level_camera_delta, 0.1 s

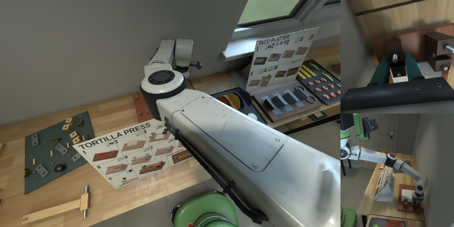R 60 534 466, 0 100 1, 31 1 -95, 37. Base. Head -17 63. Camera 618, 0 89 45, 100 0 0

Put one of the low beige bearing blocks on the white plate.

R500495500500500500508 B500500500 E500500
